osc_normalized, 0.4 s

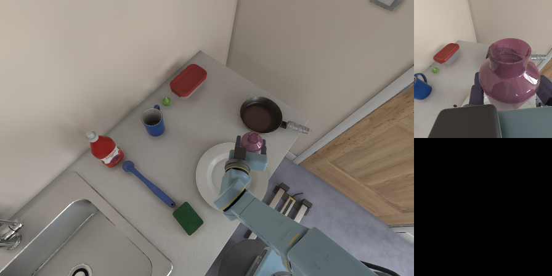R 484 -249 214, 43 -86 -26, -88 -47 8, 62. Camera 422 41 804, 22 -36 -91, -78 -62 5

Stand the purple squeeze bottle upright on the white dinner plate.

[0.014, 0.276, -0.141, 0.033, -0.077, -0.063, -0.46]
